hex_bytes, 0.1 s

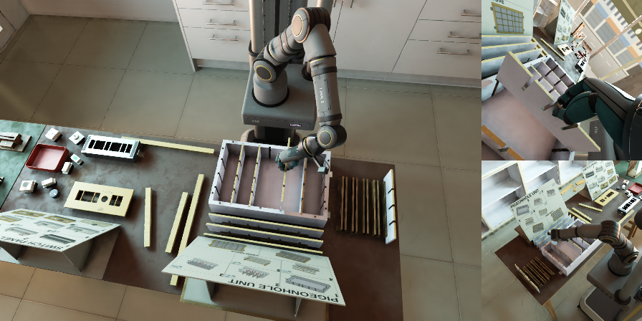R 77 927 456, -6 100 -3, -99 -6 12, 0, tips 12 33 103, 17 45 105, 2 45 105. Base. Camera 1079, -7 88 47, 100 8 0

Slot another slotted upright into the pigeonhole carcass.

8087FE81C8027C67FEFFF800800800800800800800800800800800800
